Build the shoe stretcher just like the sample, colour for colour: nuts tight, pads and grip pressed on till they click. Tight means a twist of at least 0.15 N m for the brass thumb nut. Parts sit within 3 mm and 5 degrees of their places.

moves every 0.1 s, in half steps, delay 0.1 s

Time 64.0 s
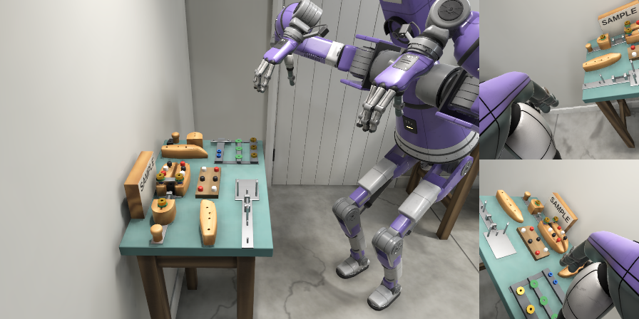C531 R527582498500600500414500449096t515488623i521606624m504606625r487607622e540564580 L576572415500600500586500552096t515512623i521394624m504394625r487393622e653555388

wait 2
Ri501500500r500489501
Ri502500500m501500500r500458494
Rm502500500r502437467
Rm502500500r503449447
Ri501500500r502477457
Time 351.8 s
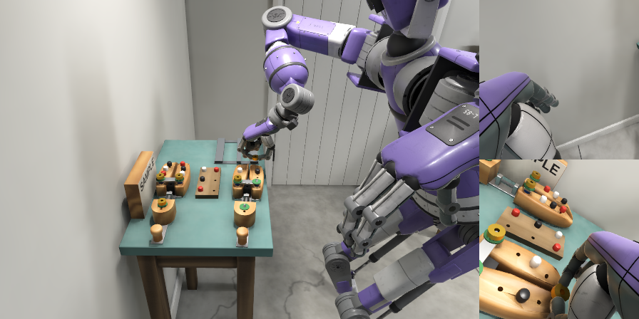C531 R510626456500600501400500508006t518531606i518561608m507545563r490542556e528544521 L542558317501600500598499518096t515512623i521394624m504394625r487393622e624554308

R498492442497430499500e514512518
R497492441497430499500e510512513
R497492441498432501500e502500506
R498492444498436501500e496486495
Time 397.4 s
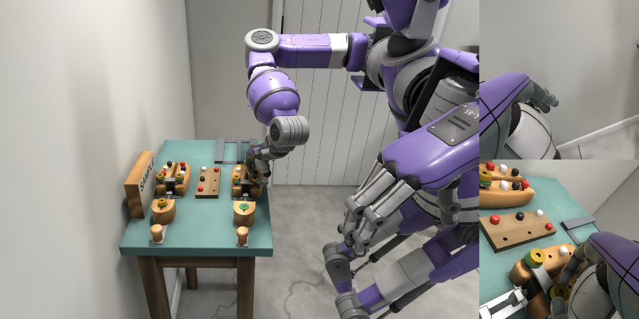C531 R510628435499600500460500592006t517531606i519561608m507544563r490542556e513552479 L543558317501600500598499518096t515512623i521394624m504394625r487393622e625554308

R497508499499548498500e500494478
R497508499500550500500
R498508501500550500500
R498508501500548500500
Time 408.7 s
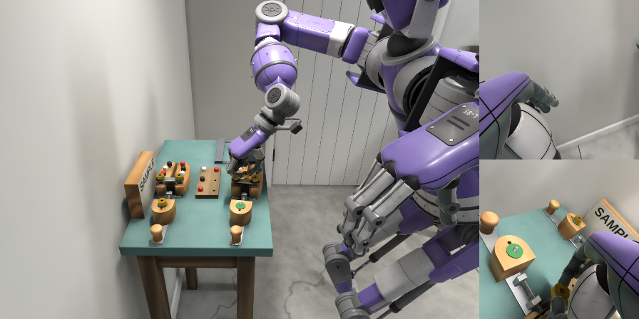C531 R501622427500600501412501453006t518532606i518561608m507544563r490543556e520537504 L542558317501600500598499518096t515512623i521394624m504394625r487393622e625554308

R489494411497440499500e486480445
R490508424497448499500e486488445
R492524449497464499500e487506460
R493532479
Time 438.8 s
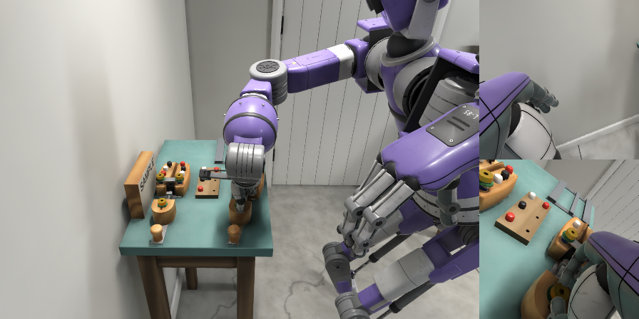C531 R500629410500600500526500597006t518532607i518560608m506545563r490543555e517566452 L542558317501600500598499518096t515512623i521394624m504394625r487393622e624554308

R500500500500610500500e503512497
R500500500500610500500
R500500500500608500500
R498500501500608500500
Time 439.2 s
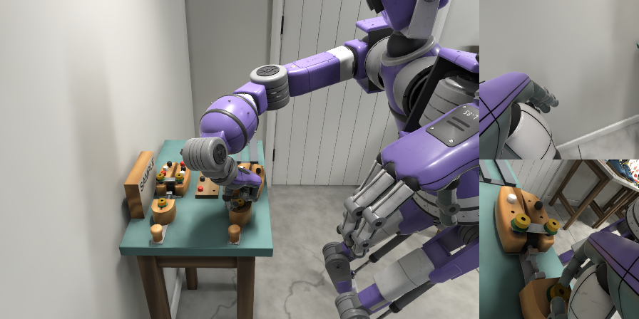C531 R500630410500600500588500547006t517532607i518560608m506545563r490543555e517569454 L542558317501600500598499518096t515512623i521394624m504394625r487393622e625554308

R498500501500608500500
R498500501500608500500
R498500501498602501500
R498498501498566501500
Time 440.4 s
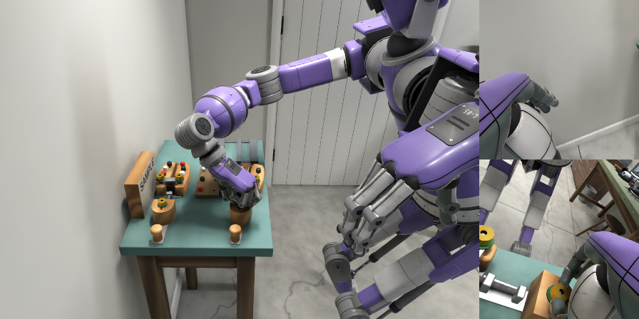C531 R499629410500600499596499470008t518530607i518562609m506545563r490543555e516574472 L542558317501600500598499518096t515512623i521394624m504394625r487393622e625554308

R502500499501430502500t500497500i500502499
R502500499501410502500t499496500i499505500m500500502r500499502
R504500500501398502500t499496499i499505499m500499505r500499505
R504500500500394500500t500499500i500503500m500500506r500499506
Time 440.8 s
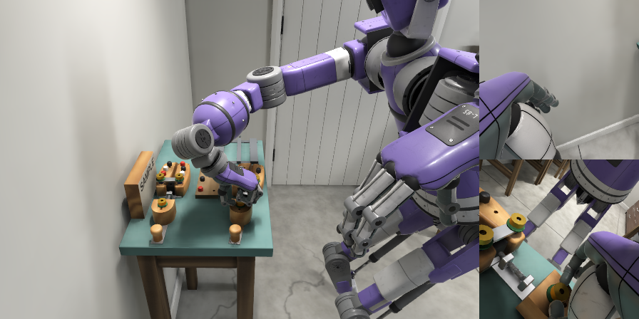C531 R500630410500600499595500532014t517526607i517567608m506544565r490542557e517570458 L542558317501600500598499518096t515512623i521394624m504394625r487393622e625554308

R503500503503394501500t500501500m500500506r500499505
R502498504503390501500i500499500m500500506r500499505
R502500504501392502500m500499505r500499504
R500500504500392500500
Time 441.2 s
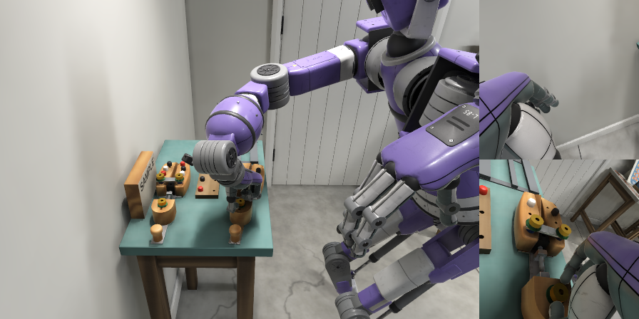C531 R500629410500600500544500590014t517527607i517567608m506544573r490541564e517566452 L542558317501600500598499518096t515512623i521394624m504394625r487393622e625554308

R500500504500392500500r500499502e491488519
R499500503500394500500e491502534
R499500503500392500500e490508548
R499500503500392500500e491516556
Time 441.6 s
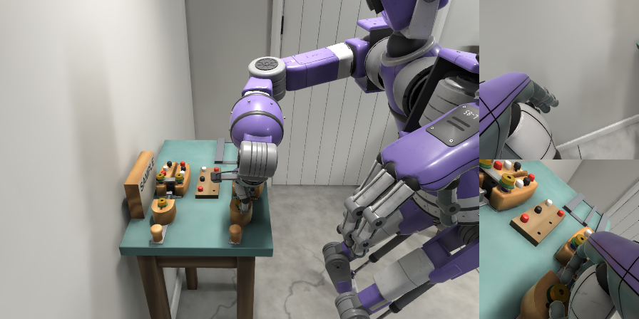C531 R500629411500600500465500594013t517527607i517567608m506543574r490540566e515565459 L542558317501600500598499518096t515512623i521394624m504394625r487393622e625554308

R499500503500394500500e492516564
R496500502500394500500
R496500502500392500500e491470576
R496500502500394500500
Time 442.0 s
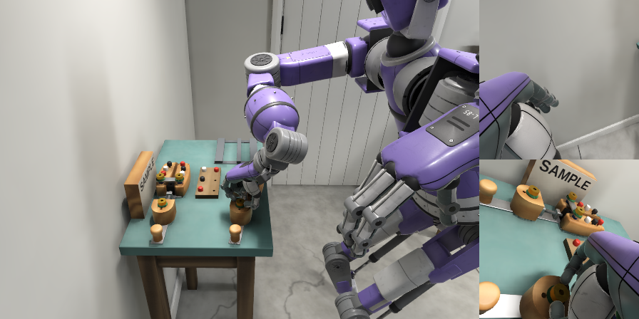C531 R499629412500600501409500541013t517527607i517567608m506543574r490540566e513563473 L542558317501600500598499518096t515512623i521394624m504394625r487393622e625554308

R496502502500394500500
R496500500498392501500
R497500499497392499500
R497500499499392498500
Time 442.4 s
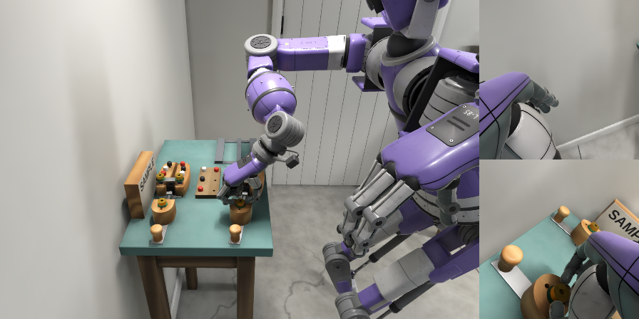C531 R499630411499600501407500463013t517527607i517567608m506543574r490540566e514555491 L542558317501600500598499518096t515512623i521394624m504394625r487393622e625554308

R497500499499396498500
R497500497499402498500e509436520
R498500496498410496500
R497496497497430499500
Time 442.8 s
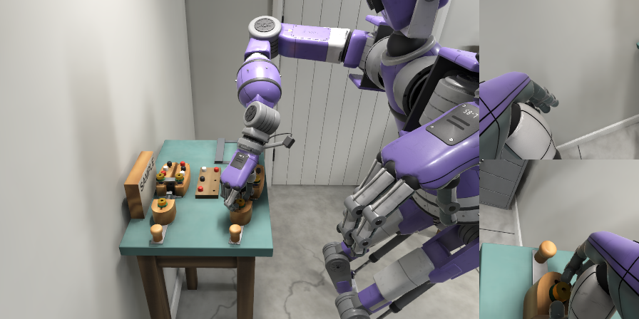C531 R500630411500600502456501410013t517527607i517567608m506543574r490540566e516542495 L542558317501600500598499518096t515512623i521394624m504394625r487393622e625553308

R490496498496468500500
R493498499
hold
hold
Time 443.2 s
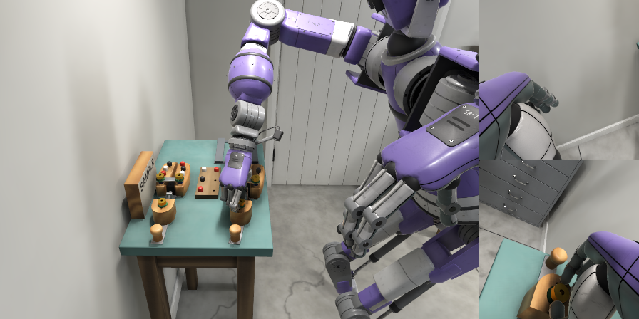C531 R498630411500600500469500405013t517527607i517567608m506543574r490540566e516536492 L542558317501600500598499518096t515512623i521394624m504394625r487393622e625554308

Rt501505500i501495500
hold
R498500501500502500500i500495500
R500500500500504500500t500498499i500495500
R502500499500508500500i500499500
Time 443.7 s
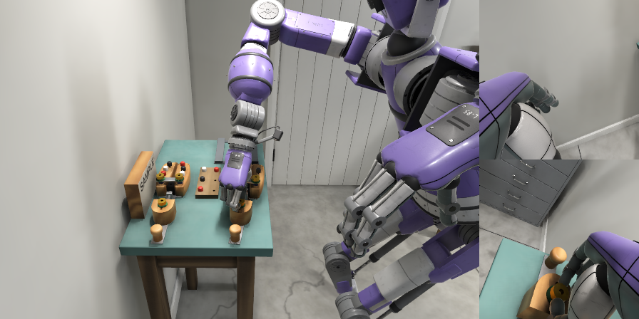C531 R498629411500600500468500405007t518530607i518562608m506543574r490540566e516536492 L542558317501600500598499518096t515512623i521394624m504394625r487393622e625554308

R502500499502516499500t500507496i501493496m500500499r500500498
R503502501502534499500t501516493i503486491m500500497r500500497
R501502502500558500500t502520490i504481488
R501504502500584500500m500500497r500500497e497574508
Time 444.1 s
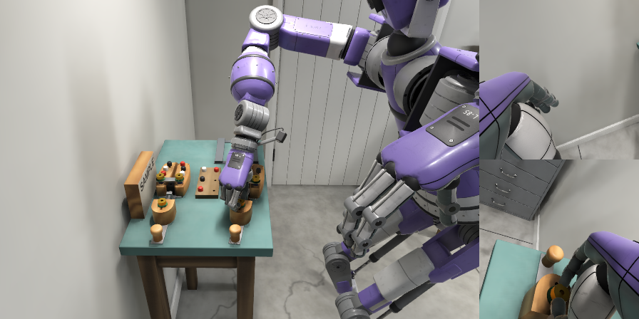C531 R499629411500600501451501413006t517531606i518561608m507543572r490540564e516546498 L542558317501600500598499518096t515512623i521394624m504394625r487393622e625554308

R501504502500602500500t503521489i504479487m500500497r500500497
R502506499501610502500m500500497
R502508499500612500500m500500497r500501497e486546419
R502508499500612500500
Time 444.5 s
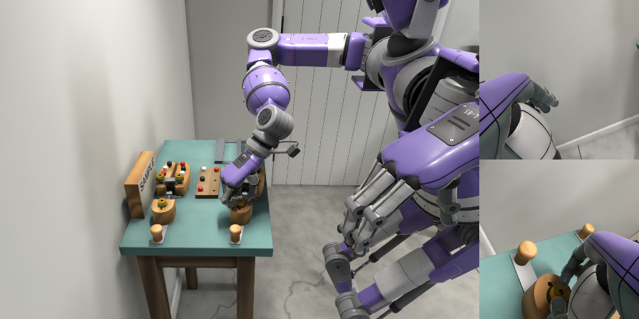C531 R499629411500600500405500469006t518531606i519561608m507543568r490540561e514558488 L542558317501600500598499518096t515512623i521394624m504394625r487393622e625554308

R499510498502612499500m500500497r500501497
R499510498502610499500
R502510499502610499500m500500497r500501498e506524411
R501508497502612499500e513534417
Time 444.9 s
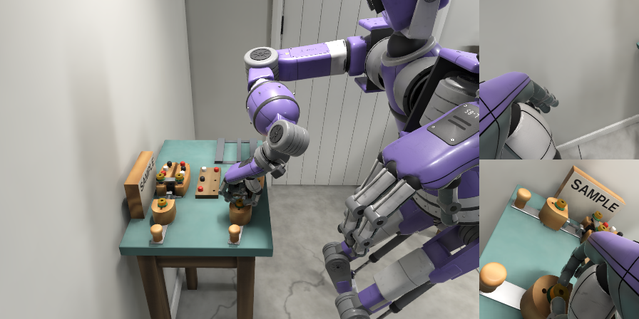C531 R499629411500600499413501549006t518531606i519561608m507543565r490541557e514565470 L543558317501600500598499518096t515512623i521394624m504394625r487393622e625554308

R501508497502612499500e515530427
R502508499501614497500m500501499r500501499e513504432
R500506500502612499500e510484442
R500506500502614499500e511488454
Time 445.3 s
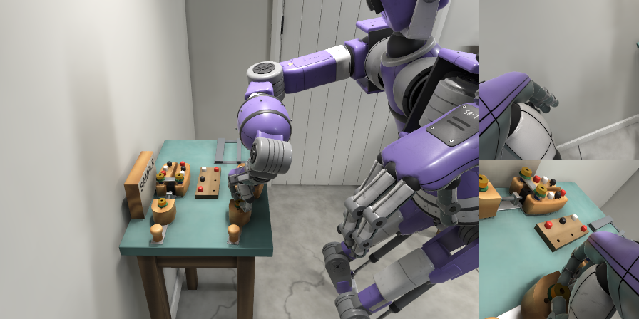C531 R499630411500600499475501597005t517532606i519560608m507544563r490543556e516567456 L542558317501600500598499518096t515512623i521394624m504394625r487393622e624554308

R501506502502614499500e510502468
R501506502502612499500
R501506502500608500500e503514497
R501506502499586498500
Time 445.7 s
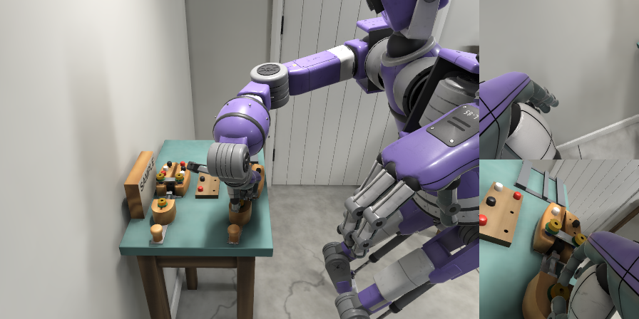C531 R499630410500600500554500584005t517532606i519560608m507544563r490543556e518568452 L542558317501600500598499518096t515512623i521394624m504394625r487393622e625554308

R501506502499562498500
R500506500499552498500
R503506501501546497500
R503506501501534497500
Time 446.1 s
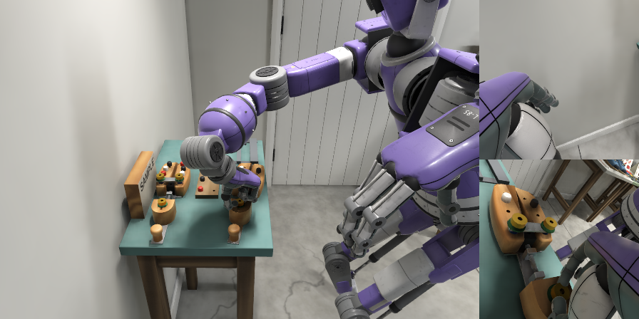C531 R499630410500600500586501551005t516532606i519560608m507544563r490543556e517570455 L542558317501600500598499518096t515512623i521394624m504394625r487393622e625554308

R500506500500524500500
R500506500500518500500
R502506499499518498500
R502506499499518498500
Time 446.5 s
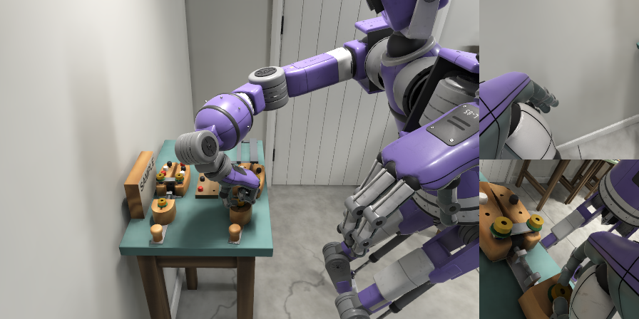C531 R499630411499600500593500536005t515532606i519561608m507544563r490543556e517570457 L542558317501600500598499518096t515512623i521394624m504394625r487393622e625554308

R502506499499516498500t506519489i503480487
R502506499499516498500
R502506499499516498500
R502506499500516500500
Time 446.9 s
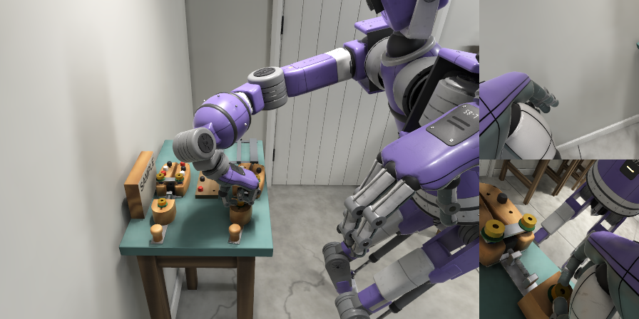C531 R499630411500600500597500525005t516532606i519561608m507544563r490543556e516571459 L542558317501600500598499518096t515512623i521394624m504394625r487393622e625554308

R502506499500518500500
R502506499499518498500
R502506499499516498500
R502506499499516498500
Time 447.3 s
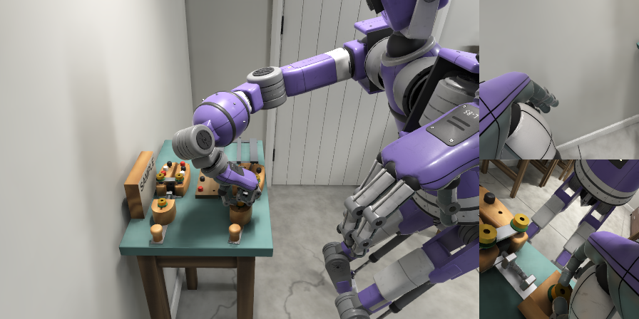C531 R499630410499600500599501513005t516532606i519561608m507544563r490543556e516572462 L542558317501600500598499518096t515512623i521394624m504394625r487393622e625554308

R502506499499518498500
R502506499499518498500
R502506499499518498500
R500500500500496500500t507520489i504481488
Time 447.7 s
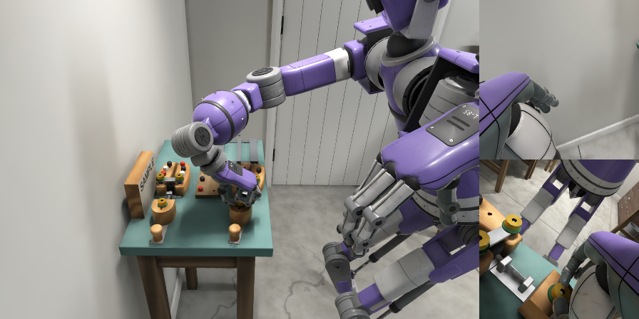C531 R499630411500600500600500502005t515532606i519561608m507544563r490543556e516572464 L542558317501600500598499518096t515512623i521394624m504394625r487393622e625554308

hold
hold
hold
hold
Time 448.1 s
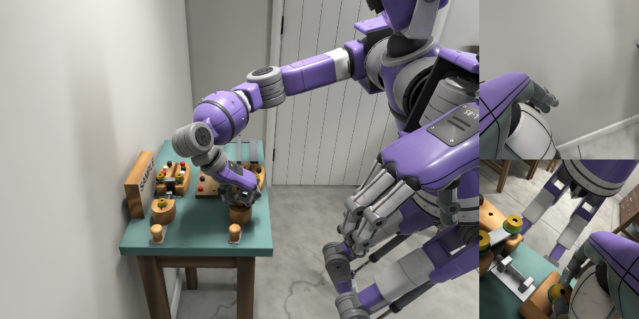C531 R499630411499600501600501505005t515532606i518561608m507544563r490543556e516572463 L542558317501600500598499518096t515512623i521394624m504394625r487393622e625554308

R500500500499514498500
R500500500498528496500e496494526
R500502500498548496500
R500504500499564498500
